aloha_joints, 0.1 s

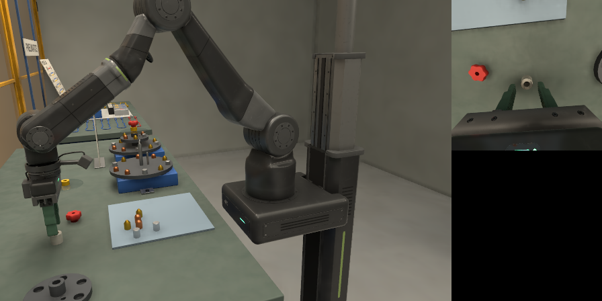R joints -10 50 74 0 56 10, 633 39 46, 0 0 -100, 0 100 0, 44. Torso joints 480. Base. Camera 503 847 417, -33 -90 -27, -94 34 -2
[-0.183, 0.878, 1.289, 0.000, 0.971, 0.183, 0.40, 0.480, 0.000, 0.000, 0.000]

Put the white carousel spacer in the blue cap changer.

[-0.183, 0.900, 1.300, -0.001, 0.938, 0.183, 0.40, 0.480, 0.000, 0.000, 0.000]
